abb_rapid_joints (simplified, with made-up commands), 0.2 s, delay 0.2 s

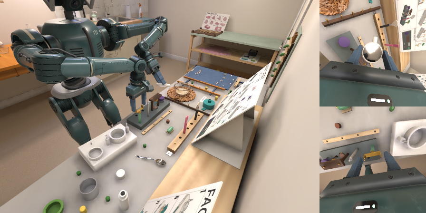R joints 98 14 -102 91 -82 79 -105, 446 -2 135, 0 0 -100, 0 -100 0, 63. L joints 107 54 -113 136 -132 73 -32, 450 189 181, 66 0 -75, 63 -54 55, 58. Torso joints 363. Base. Camera 882 -489 605, -44 68 -59, 82 57 4
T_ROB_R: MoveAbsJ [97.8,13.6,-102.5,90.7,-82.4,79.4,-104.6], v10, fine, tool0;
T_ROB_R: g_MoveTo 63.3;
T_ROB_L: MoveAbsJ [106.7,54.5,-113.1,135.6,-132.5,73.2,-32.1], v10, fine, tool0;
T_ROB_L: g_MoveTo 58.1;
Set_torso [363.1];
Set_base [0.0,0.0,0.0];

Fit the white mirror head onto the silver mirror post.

T_ROB_R: MoveAbsJ [100.6,25.6,-101.5,99.6,-81.7,81.7,-107.8], v300, fine, tool0;
T_ROB_L: MoveAbsJ [96.3,47.7,-102.3,136.4,-138.9,82.9,14.4], v300, fine, tool0;
T_ROB_L: g_MoveTo 48.2;
Set_base [0.2,0.2,0.0];
